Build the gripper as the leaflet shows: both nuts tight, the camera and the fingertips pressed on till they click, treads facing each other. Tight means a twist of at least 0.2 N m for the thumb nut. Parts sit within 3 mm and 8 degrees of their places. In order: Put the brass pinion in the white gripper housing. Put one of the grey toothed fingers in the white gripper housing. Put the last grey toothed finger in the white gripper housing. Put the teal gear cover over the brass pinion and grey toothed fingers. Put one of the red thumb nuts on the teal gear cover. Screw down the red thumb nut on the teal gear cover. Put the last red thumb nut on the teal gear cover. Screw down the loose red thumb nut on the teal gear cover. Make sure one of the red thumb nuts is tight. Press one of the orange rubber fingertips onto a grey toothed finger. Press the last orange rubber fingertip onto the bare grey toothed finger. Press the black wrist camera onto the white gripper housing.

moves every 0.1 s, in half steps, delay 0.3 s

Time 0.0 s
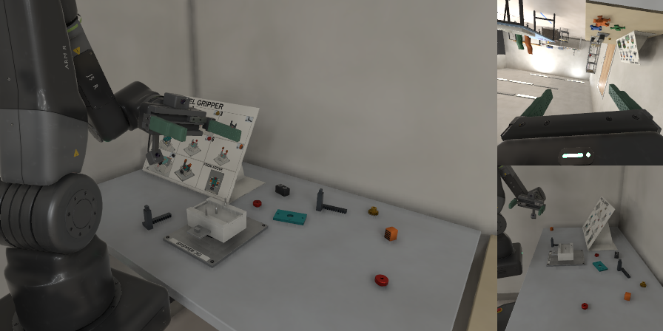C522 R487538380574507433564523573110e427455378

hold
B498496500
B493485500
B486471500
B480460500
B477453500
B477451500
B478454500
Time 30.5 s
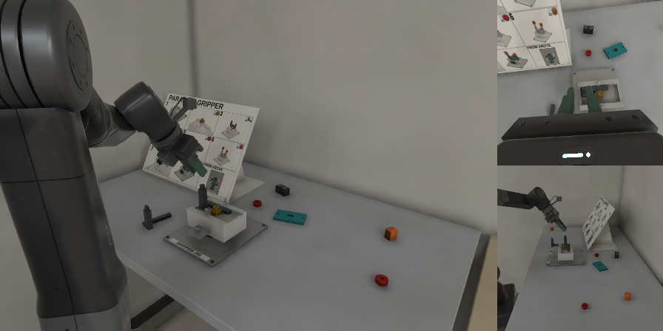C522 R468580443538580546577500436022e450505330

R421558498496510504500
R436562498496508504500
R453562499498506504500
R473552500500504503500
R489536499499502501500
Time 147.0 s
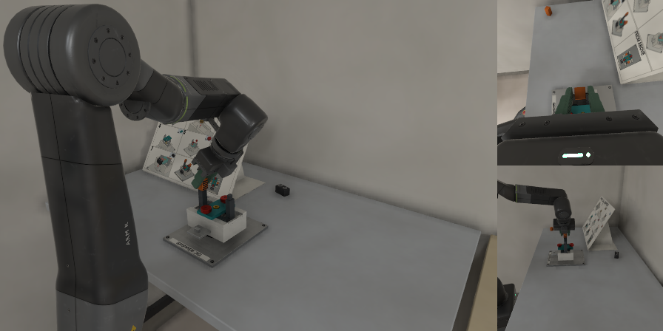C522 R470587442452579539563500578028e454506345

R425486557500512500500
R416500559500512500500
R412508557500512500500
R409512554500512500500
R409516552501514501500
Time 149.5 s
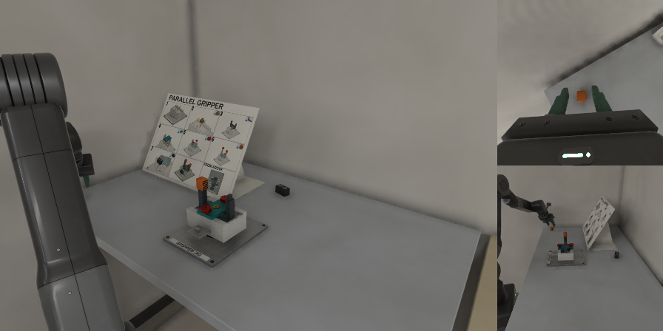C522 R370609484475579555591500542044e418519377

hold
hold
R504498499
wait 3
R503516497500502500500
R506534497
R504536499500502500500
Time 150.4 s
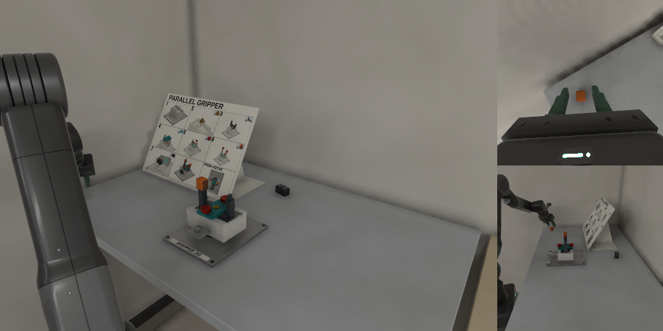C522 R370609484474579555591500542044e418519377

R501526499
R500514497
hold
hold
R501498499500500500464
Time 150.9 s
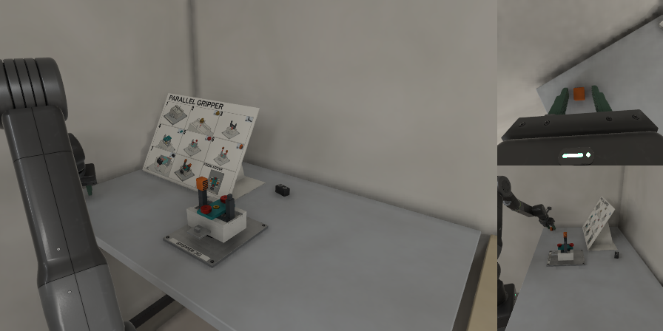C522 R371617484475579556591500540044e416521379

hold
hold
hold
hold
hold
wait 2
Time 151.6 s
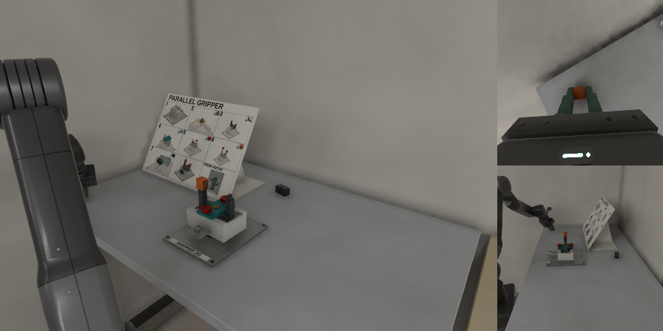C522 R371617484475579556591500541020e416521380

R512476495
R526452487500496500500
R548440476500494500500
R565440468500492500500
R577442463500490500500
R581446462500490500500
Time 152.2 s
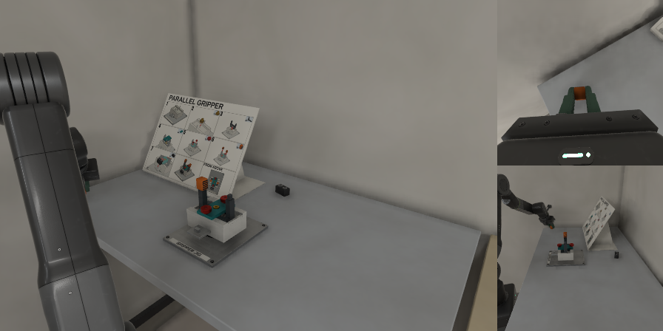C522 R375611482474579555591500542019e419519377

R583452461500492500500
R586454461499492499500
R586456461499490499500
R587460460499490499500
R589462458500490500500
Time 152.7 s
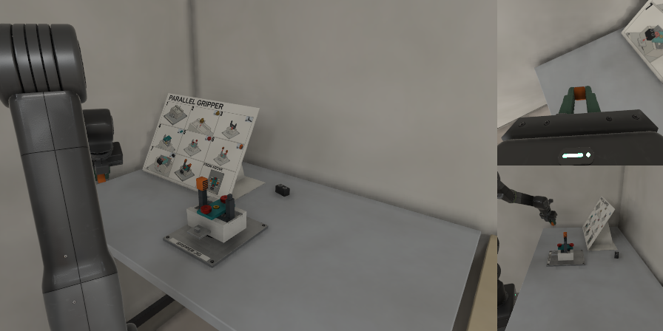C522 R399595471469579553586500551019e437508358

R590464460500490500500
R590466460499490499500
R590468460499490499500
R590470457497490500500
R592472458497490500500
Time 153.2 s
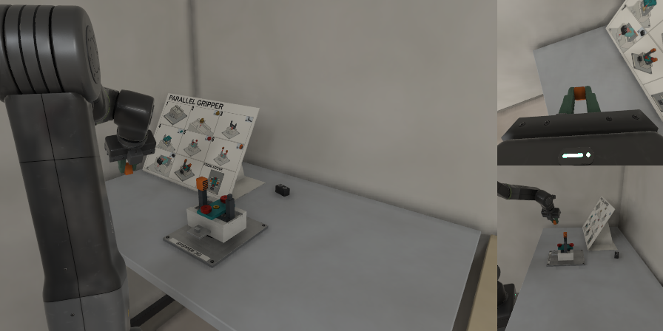C522 R421585460464579550581500558019e446506346

R593474460500490500500
R593478460500490500500
R592480458499490499500
R593482457499490499500
R596488457499490499500
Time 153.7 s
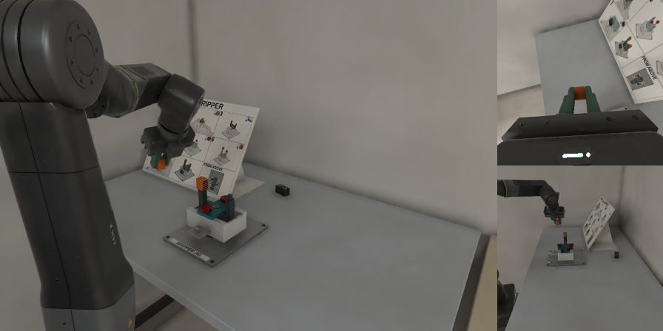C522 R446577449459579546575500566019e449505335

R596494457499488499500
R594502458499488499500
R593510460497490500500
R581526465497492500500
R565542471499494499500
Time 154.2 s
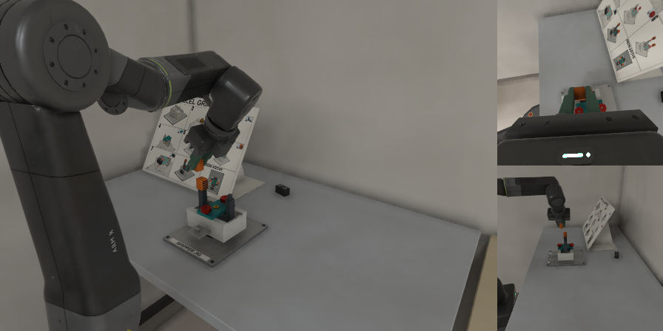C522 R471574436455579541567500574019e450505334

R539544484499496499500
R517536492
R503518497
R500504500500500500500
R500500500
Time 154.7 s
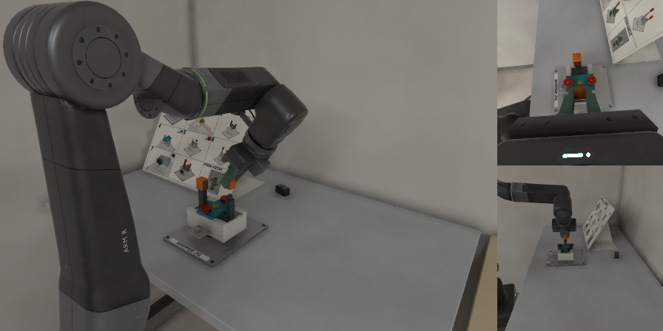C522 R488582429452579538562500578019e455505342

hold
hold
hold
R497500500
hold
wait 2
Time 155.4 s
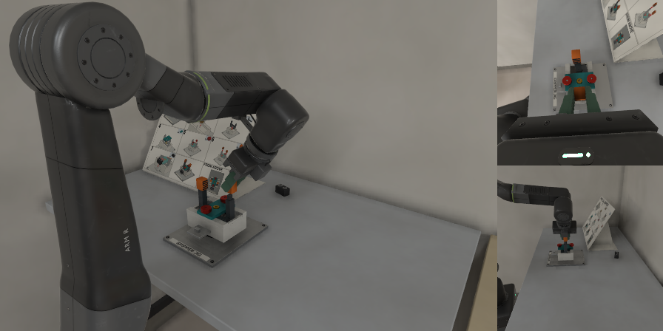C522 R489584429452579538562500578019e456505343

R499502499
R497504497500502500500
R497506497
R499508499
R499508499
R499508499
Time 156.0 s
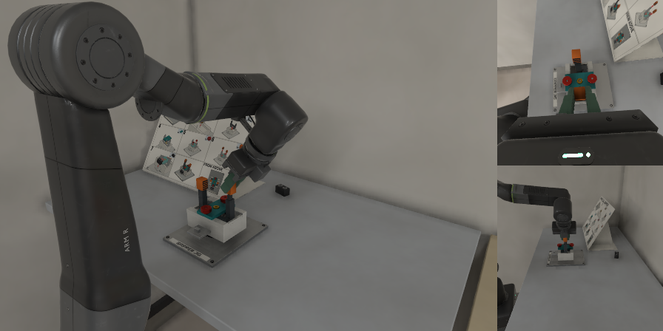C522 R488585429453579538563500578019e456505342

R500510500
R500510500
R499508499
R499508499
R500508500
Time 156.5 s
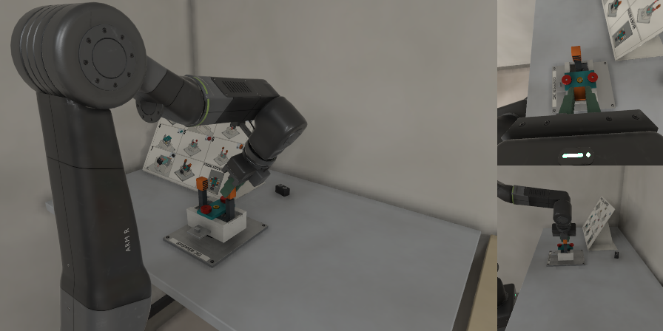C522 R488588429453579538563500578019e457505343

R500508500
R500506500
R500500500
R500496500
hold
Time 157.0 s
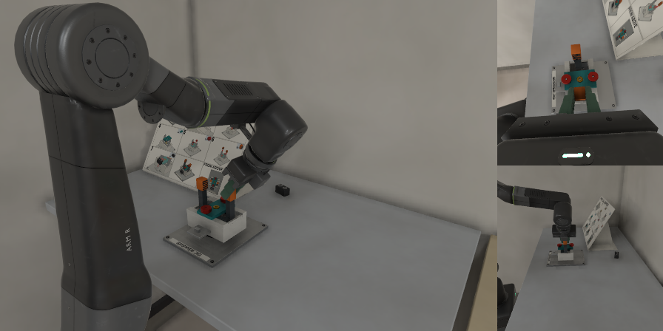C522 R488588429452579538563501578019e457505344

hold
R499498499501500501514
R499498499501500501509
hold
hold
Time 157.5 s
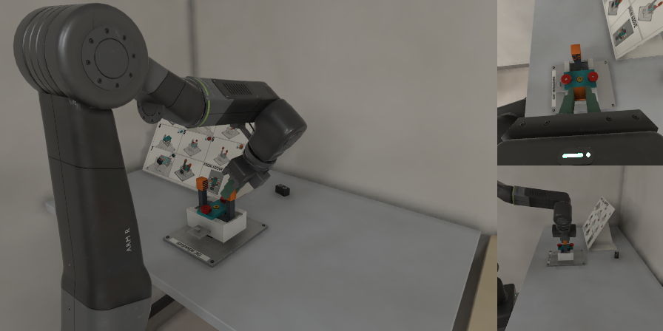C522 R488588429452579538563501578019e457506343

hold
hold
hold
hold
R500472500
R503446500499502499500
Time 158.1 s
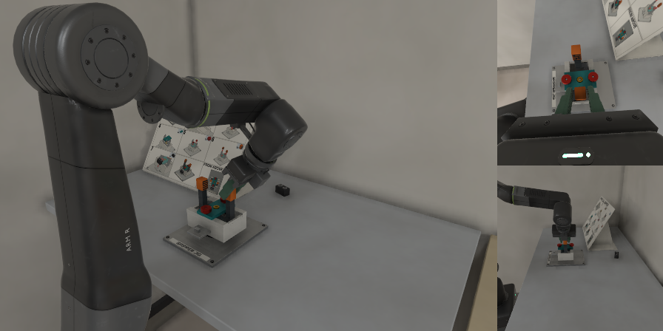C522 R488588429452579538563500578028e457505343

R516436497497508497500
R533442498496516496500
R554464497495526494500
R567488499493532493540
R572500500491534492500
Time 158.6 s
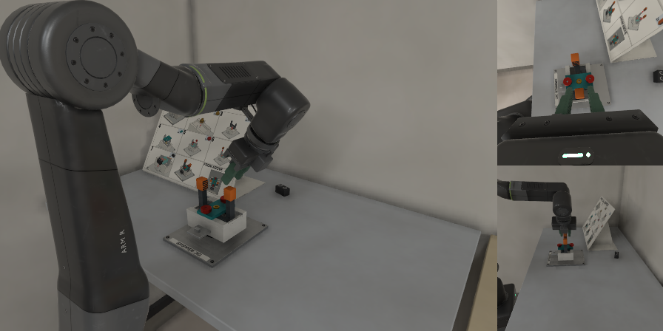C522 R492576428456581540568501573028e455505340

R574504501491534492500
R573506504491534492500
R572508508489536494500
R570510512489536494500
R570512515489534494500
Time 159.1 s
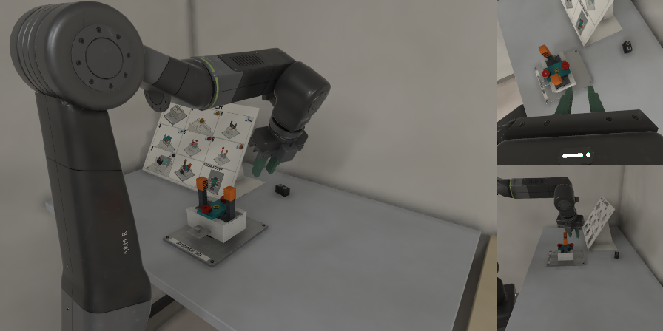C522 R510575428473586543586501551032e457505341

R568514522488534495500
R565516531488534495500
R559520539489534497500
R553522547487536498500
R542524556487536498500
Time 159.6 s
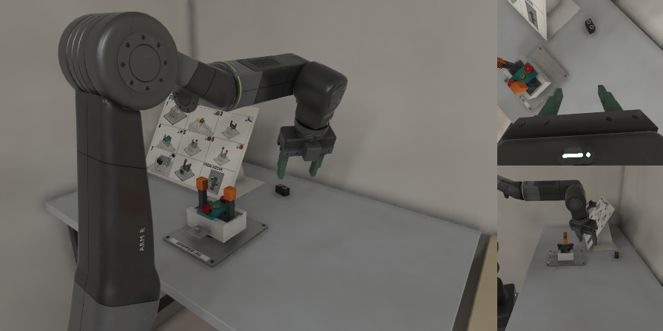C522 R530578433492592539598501520068e464507350

R529526563489534499500
R515528567489534502500
R505528571489534502500
R495526572490534501500
R488526570489534502500
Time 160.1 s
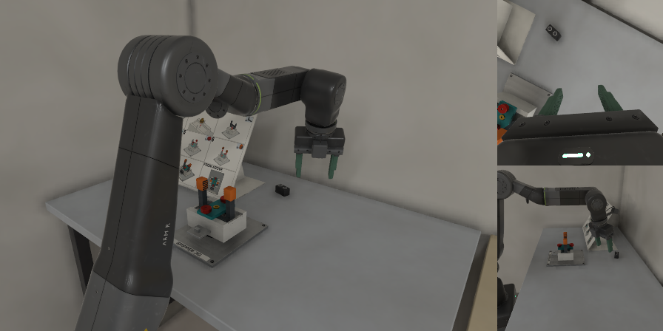C522 R542586450504596527598501483068e475515370

R481526568490534504500
R475528568490534504500
R472528565490534507500
R469528565491534508500
R468530563491534508500
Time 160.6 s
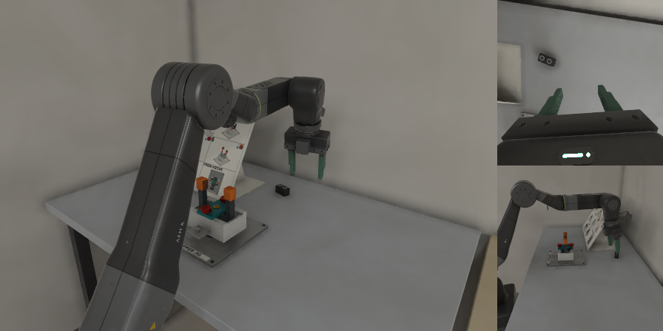C522 R540593468508599515589500454068e478523385

R465532560491534508500
R467538556493532507500
R469538549494528505500
R478536533497520505500
R488530516498512504500
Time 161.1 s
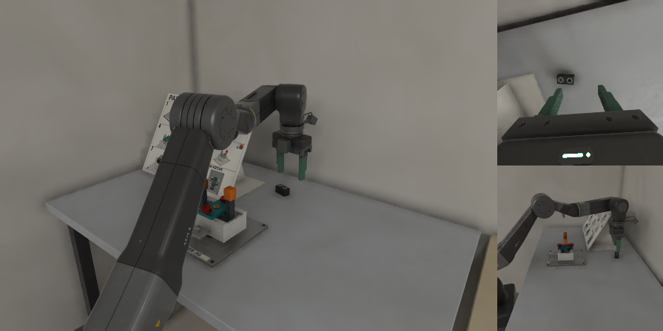C522 R530603488503600503567500426068e479542408

R496516504500506503500
hold
hold
hold
hold
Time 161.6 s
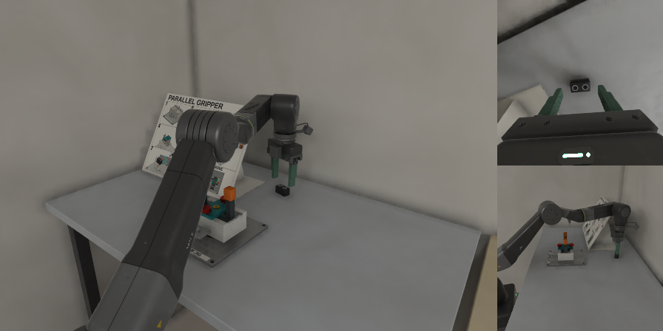C522 R527610493500600500558500419068e480548413

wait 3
R500516497500498500500
R500534497
R500536497499498499500
R499528499
R499516499
R499504499
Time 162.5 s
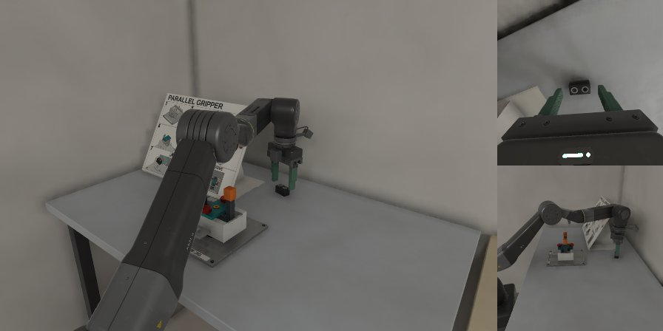C522 R527613493500600500559500419068e480548413

hold
R499498499501500501463
hold
R500498497500500500500
hold
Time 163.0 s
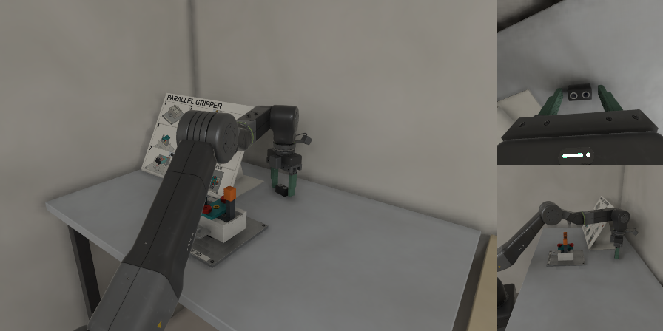C522 R527618493500600500560500420068e480549414

hold
hold
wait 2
R501476489
R501452475500498500500
R503430455500496500500
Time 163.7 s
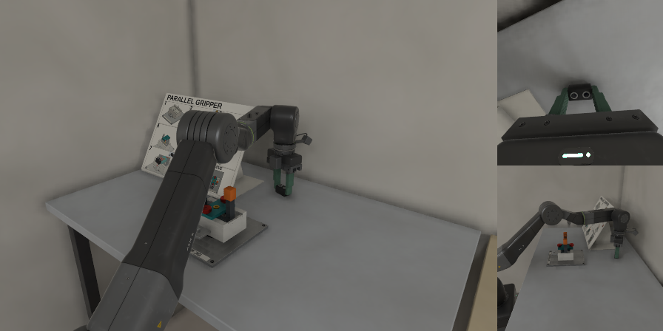C522 R527618493500600500560500420043e480549414

R503422441500496500500
R501418432500496500500
R497420430500496500500
R495422429500494500500
R493422429
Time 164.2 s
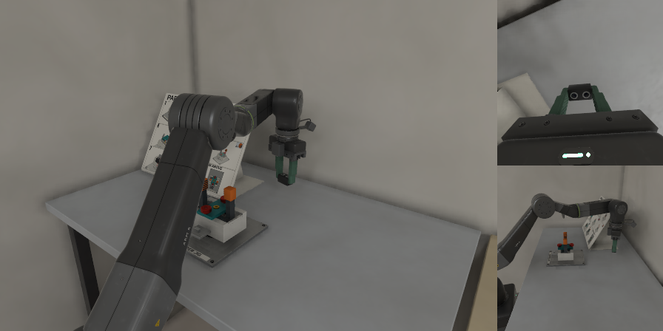C522 R528602482500600500562500421043e479539405

R488422430497496500500
R483424430497494500500
R478426428500494500500
R474426429500496500500
R467428430499496501500
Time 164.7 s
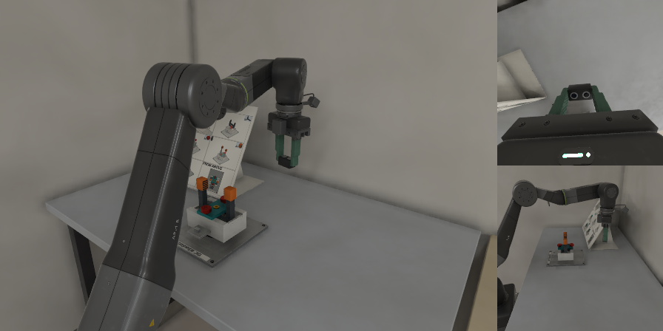C522 R526581463500600500565500424043e474523388

R460432431499494501500
R451436434500494500500
R443442436500494500500
R431450438497494500500
R424460442499494501500
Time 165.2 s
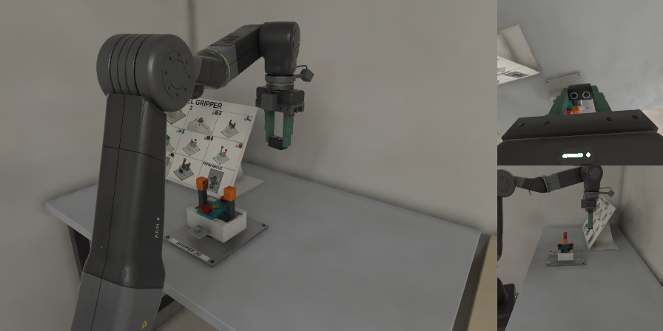C522 R516561444500600500569500428043e466513369

R415480447500494500500
R410500454500494500500
R411524464499494501500
R417546473499494501500
R429568480
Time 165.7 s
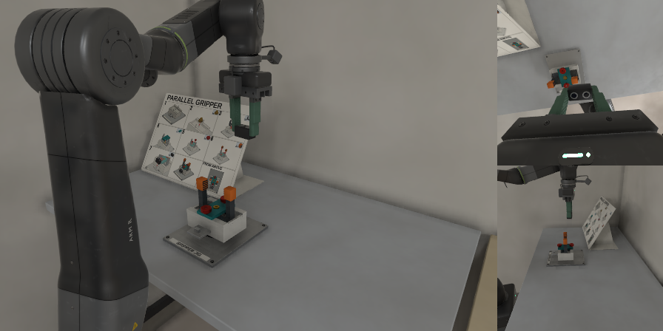C522 R496552428501600500573499432043e454506349

R443580487501496501500
R455590492501496501500
R465596494500496500500
R475598496
R483598496501498501500
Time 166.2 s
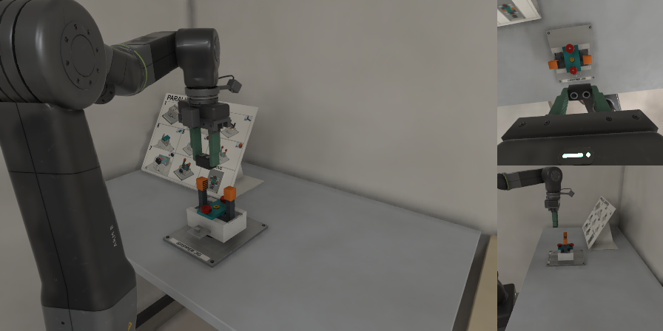C522 R476569422501600499576499436043e449505335

R490592498501498501500
R494580500500498500500
R497560500500498500500
R499540499
R500518497
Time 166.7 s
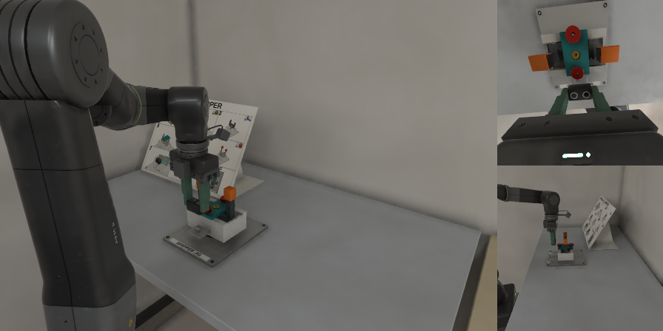C522 R470596422500600499578499437043e449505337

hold
R500498500
hold
hold
hold
R500500500
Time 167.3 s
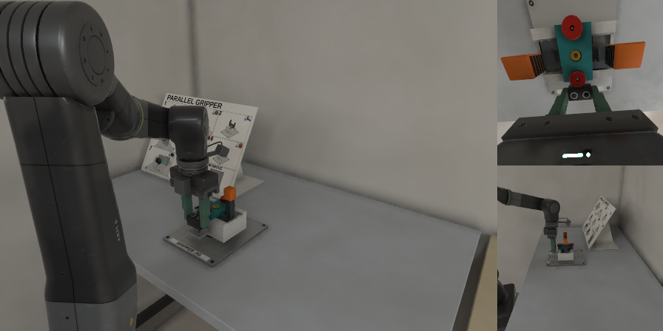C522 R470603421500600499578499438043e449505341

R501500501
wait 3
R499502499
R499504499
R500506500501498501500
R500508500
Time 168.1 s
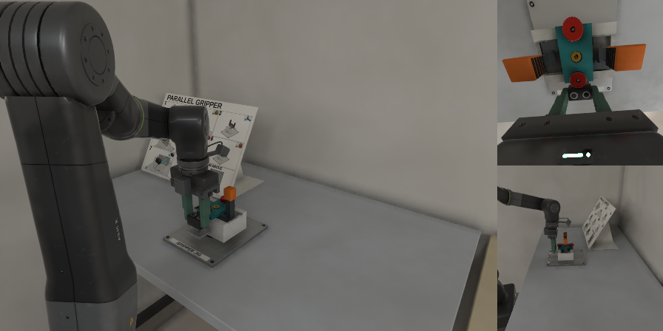C522 R470604422500600499578499438043e450505341

R501508499
R501508499
R499508499
R499508499
R500508500
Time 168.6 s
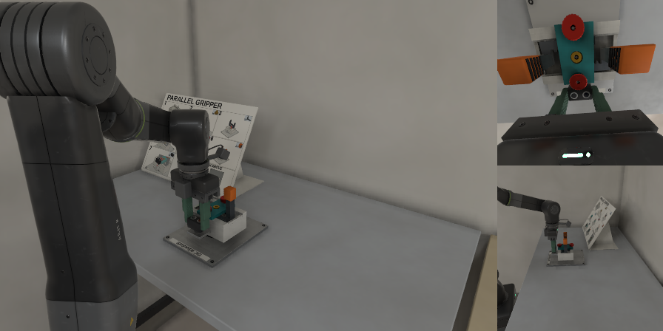C522 R470606422500600500579500439043e450505342

R501508499
R501508499
hold
R500504500500500500500
R500500500
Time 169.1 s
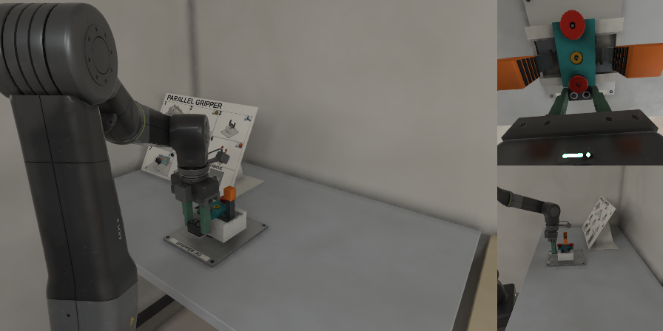C522 R470608422500600500579500439043e450505343

R500496500
hold
hold
R501496499500500500514
R501496499500500500509
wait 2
R499498499
hold
R500492500
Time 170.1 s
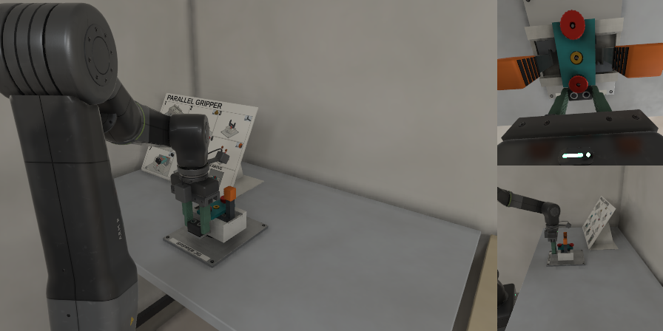C522 R470608422500600500579500439052e450505343

R501472499
R500450497
R499428499
R500414500
R500410500
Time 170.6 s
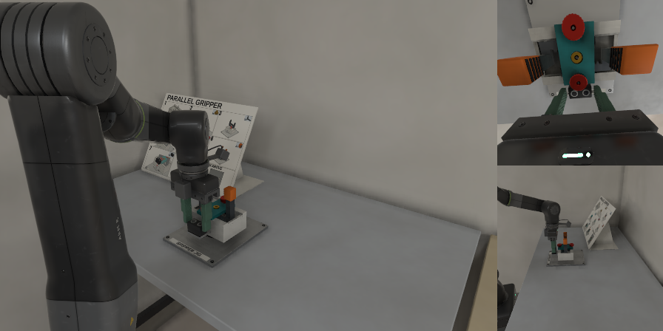C522 R470604422500600500579500439052e450505342

R500418500
R500440500
R500462500
hold
R501496499
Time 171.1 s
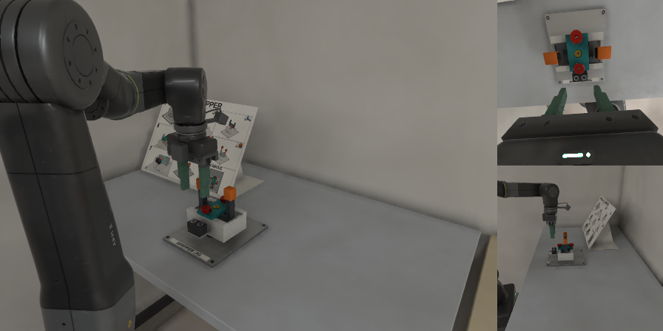C522 R470582422500600500579500439052e449505334

hold
R500500500
hold
hold
hold
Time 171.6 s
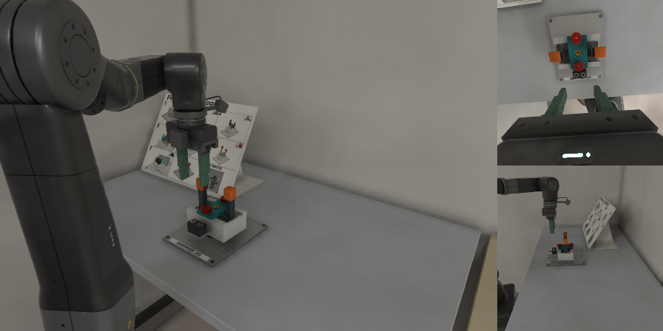C522 R470577422500600500579500439052e449505333

hold
hold
hold
hold
hold
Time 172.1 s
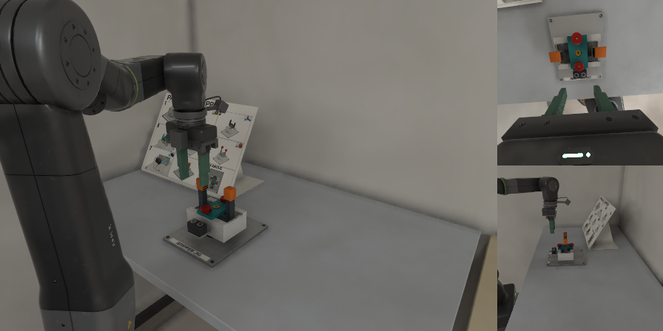C522 R470577422500600500579500439052e449505333

hold
hold
hold
hold
hold
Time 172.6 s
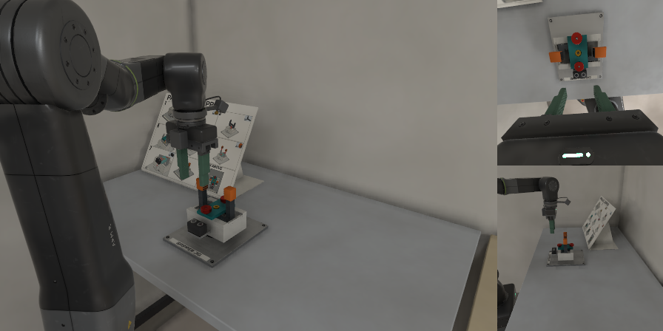C522 R470577422500600500579500439052e449505333

done
